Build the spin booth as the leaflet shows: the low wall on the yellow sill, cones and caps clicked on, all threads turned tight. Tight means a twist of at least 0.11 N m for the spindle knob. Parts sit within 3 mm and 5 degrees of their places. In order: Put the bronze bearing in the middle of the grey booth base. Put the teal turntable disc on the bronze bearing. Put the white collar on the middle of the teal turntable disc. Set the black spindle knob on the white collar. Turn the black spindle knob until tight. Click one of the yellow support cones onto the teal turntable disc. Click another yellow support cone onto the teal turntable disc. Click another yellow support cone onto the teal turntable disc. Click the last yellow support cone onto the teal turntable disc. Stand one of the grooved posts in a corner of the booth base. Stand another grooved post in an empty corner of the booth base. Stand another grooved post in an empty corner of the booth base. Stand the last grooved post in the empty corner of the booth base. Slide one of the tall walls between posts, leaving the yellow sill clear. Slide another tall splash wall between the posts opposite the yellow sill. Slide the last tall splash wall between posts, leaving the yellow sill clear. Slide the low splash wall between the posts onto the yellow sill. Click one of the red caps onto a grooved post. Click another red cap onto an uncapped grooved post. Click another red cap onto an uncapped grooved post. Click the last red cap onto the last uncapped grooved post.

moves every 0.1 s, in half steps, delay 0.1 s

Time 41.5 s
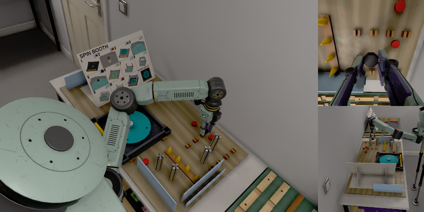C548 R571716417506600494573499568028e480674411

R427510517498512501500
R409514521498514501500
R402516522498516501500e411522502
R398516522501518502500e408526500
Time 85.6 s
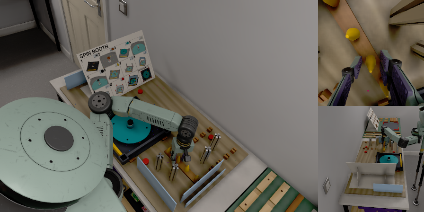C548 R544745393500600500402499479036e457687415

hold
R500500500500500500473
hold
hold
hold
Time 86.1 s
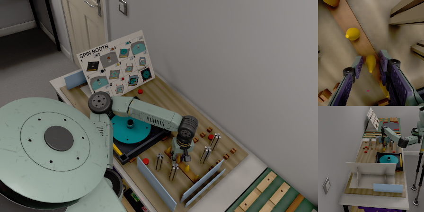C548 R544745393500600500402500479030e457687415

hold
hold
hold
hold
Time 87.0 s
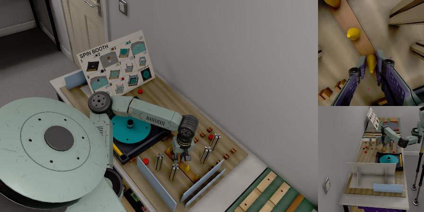C548 R544743393500600500402500479018e457687415

R490432511500498500500
R475434527500496500500
R457448546500494500500
R441472564500492500500
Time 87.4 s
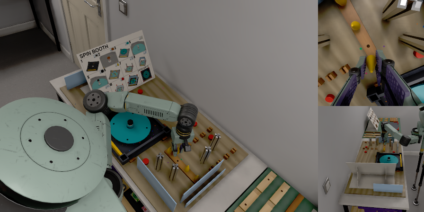C548 R540729397500600500403500478018e453682413

R429490576500492500500
R426502579500490500500
R424510580501490502500
R423514583501490502500
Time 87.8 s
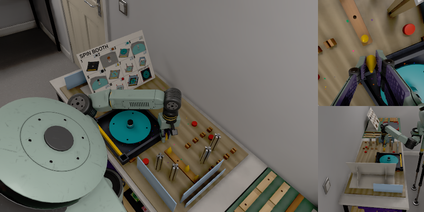C548 R525727413501600500404501471018e439685410

R426514579501492502500e445498470
R432512572501492502500e452482467
R442510561501492502500e464488474
R457508546
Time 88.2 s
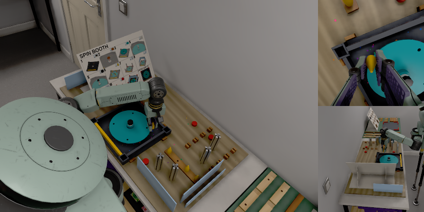C548 R510730430500600499406500465018e427687404

R474506529502496499500
R487502515
hold
R500500500501500502500
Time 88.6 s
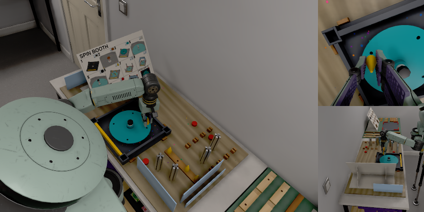C548 R505731435501600500407501463018e423687402

hold
R500502500
R500514500
R500528500
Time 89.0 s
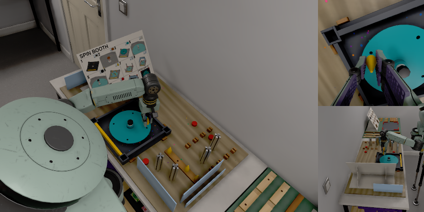C548 R505732435500600500407500463018e423687402

R500532500
R502526499
R500520500
R500518500
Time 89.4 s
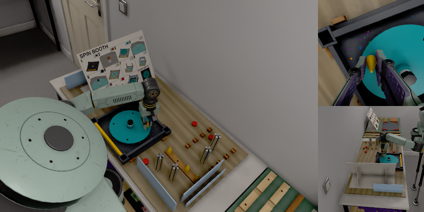C548 R505738435500600500407500463018e422690402

R500514500
R500512500
R500510500500500504500
R503512501500500511500
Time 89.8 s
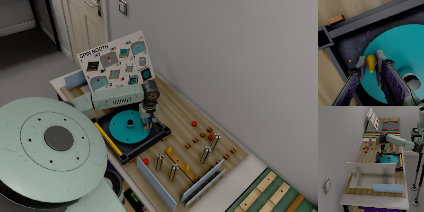C548 R505741435500600500407500463018e422692403

R503514501500500511500
R502516499501500506500
R502520499
R502520499
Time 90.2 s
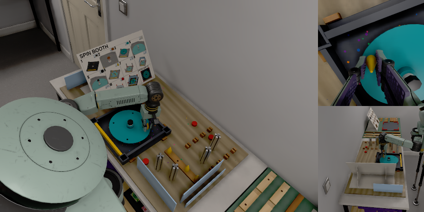C548 R506742435493600501407494463018e425690404

R503516501
R503512501
R503504501498500496500
R500494500499500492500
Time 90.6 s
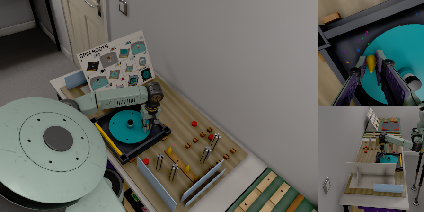C548 R505742435493600501407494463018e425690404

R500486500500500489500
R500480500500500491500
R500484500500500496500
hold
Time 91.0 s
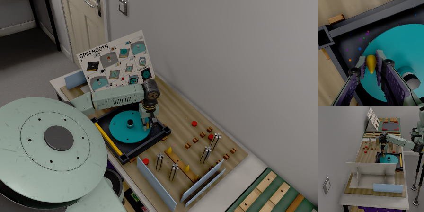C548 R505740435500600500407500463018e422691402

hold
R502502499
R500508500
hold
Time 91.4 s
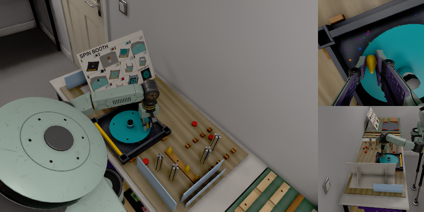C548 R505740435500600500407500463018e422692402

R500504500498500501516
hold
hold
hold
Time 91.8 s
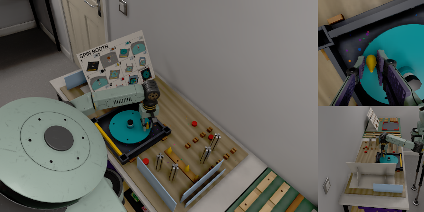C548 R505741435499600500407499463027e422692403

hold
hold
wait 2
R500482500
R500462500
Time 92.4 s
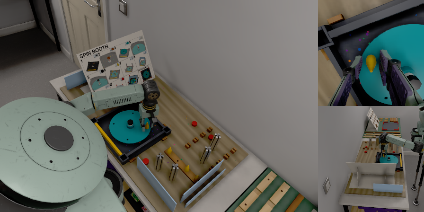C548 R505740435499600499407499463034e422692403

R500446500
R502442499
R506444495500496500500
R512452488500492500503
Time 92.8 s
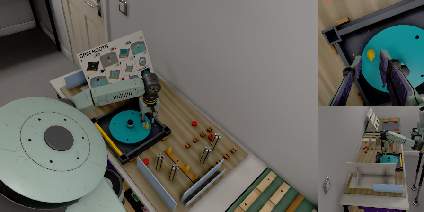C548 R506729435500600500407500462034e423687402

R530472469500488500500
R549490452500480500500
R562508437500476500500
R566516431500472500500e536472508
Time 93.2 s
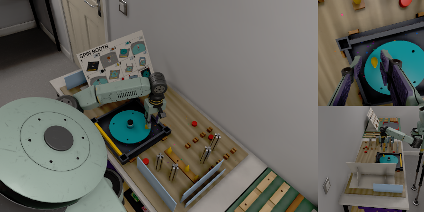C548 R513724427500600500412500452037e427682402

R568520428500470500500e542476512
R567520429499472498500e546502525
R559518436499476498500e545512528
R550514449499480498500
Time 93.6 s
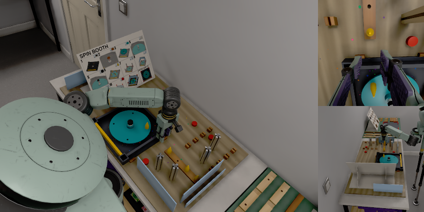C548 R527728412500600500424500435037e437678406

R537510461500484500500
R524506476499490498500e525506511
R510502489499494498500e509516511
R503502497
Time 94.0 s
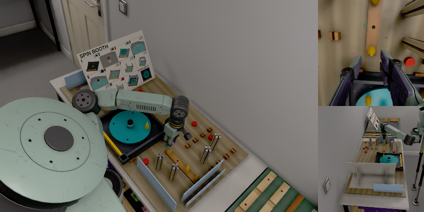C548 R534730405500600500431500427037e444678409

hold
hold
R500518500
R499536498
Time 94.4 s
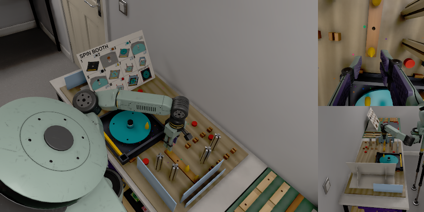C548 R534731404500600500432500427037e444679409

R499552498
R497558499
R500548500
R500532500
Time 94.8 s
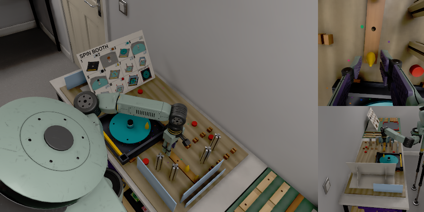C548 R534742404500600500432500427037e444684411

R500516500
hold
hold
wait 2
R500500500500502500472
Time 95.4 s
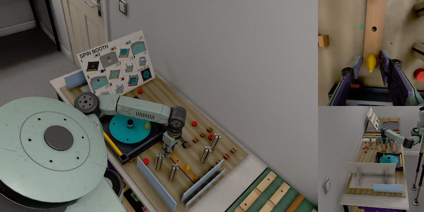C548 R534745404500600500432500427037e444686412

hold
R500500500500500500500
hold
hold
